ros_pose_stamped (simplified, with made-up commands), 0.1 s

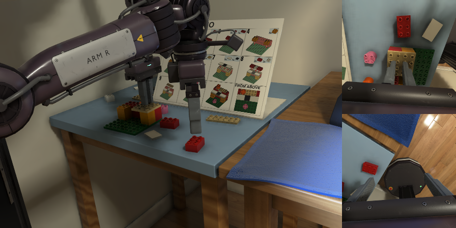R 373 45 886, 0 0 -100, 0 -100 0, 110. L 239 347 832, 0 0 -100, -57 -82 0, 14. Base. Camera 365 -581 1129, -6 93 -35, 100 3 -9
right_pose: {position: {x: 0.3728, y: 0.0447, z: 0.8857}, orientation: {x: 1.000, y: 0.000, z: -0.001, w: 0.001}}
right_gripper: {position: 0.1100}
left_pose: {position: {x: 0.2386, y: 0.3469, z: 0.8322}, orientation: {x: -0.955, y: 0.297, z: 0.001, w: 0.001}}
left_gripper: {position: 0.0137}
base: {forward: 0.0000, left: 0.0000, turn_left: 0.000}

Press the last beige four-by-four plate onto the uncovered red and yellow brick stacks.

right_pose: {position: {x: 0.3732, y: 0.0450, z: 0.8853}, orientation: {x: 1.000, y: 0.000, z: -0.001, w: 0.001}}
left_pose: {position: {x: 0.2325, y: 0.3591, z: 0.8423}, orientation: {x: -0.955, y: 0.297, z: 0.001, w: 0.001}}
